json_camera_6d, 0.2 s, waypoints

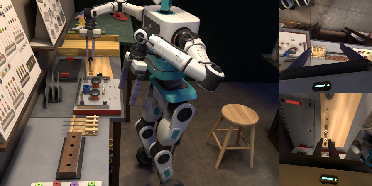R -310 -233 1717, -5 96 26, 99 2 11, 24. L -55 4 1154, -26 87 42, 36 49 -79, 128. Base. Camera 806, 7 -86 -51
{"right": {"position": [-0.310, -0.233, 1.717], "rotation": [-0.097, -0.268, 0.959, 0.994, 0.018, 0.106], "gripper": 0.024}, "left": {"position": [-0.055, 0.004, 1.154], "rotation": [0.893, 0.054, 0.447, 0.365, 0.494, -0.789], "gripper": 0.128}, "base": [0.000, 0.000, 0.000]}

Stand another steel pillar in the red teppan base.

{"right": {"position": [-0.310, -0.221, 1.719], "rotation": [-0.097, -0.268, 0.958, 0.994, 0.018, 0.106], "gripper": 0.024}, "left": {"position": [-0.055, 0.004, 1.154], "rotation": [0.893, 0.054, 0.447, 0.365, 0.494, -0.789], "gripper": 0.128}, "base": [0.000, 0.000, 0.000]}
